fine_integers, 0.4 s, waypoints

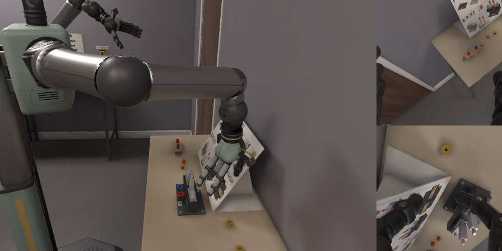R 512 -518 193, 13 7 -99, -98 -11 -14, 38, tips 0 -29 145, 23 98 133, 0 27 147, -23 102 130. L 449 307 528, 61 -55 -57, -79 -48 -38, 126, tips 0 76 145, 23 -74 147, 0 -74 147, -23 -74 147. Camera 77 -1025 657, 44 80 -41, 88 -47 3
51182,-51827,19326,-22339,19967,-731,3797,0,-2860,14480,2303,9827,13298,0,2707,14655,-2303,10191,12958,44872,30716,52769,21985,-15271,13993,12610,0,7575,14485,2303,-7409,14653,0,-7409,14653,-2303,-7409,14653

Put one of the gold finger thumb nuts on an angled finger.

52064,-53843,5597,-26090,17704,16,3730,0,-2828,14477,2303,10155,12969,0,2632,14684,-2303,10220,12933,44908,30749,52756,21974,-15259,13989,12610,0,7575,14485,2303,-7410,14652,0,-7410,14652,-2303,-7410,14652
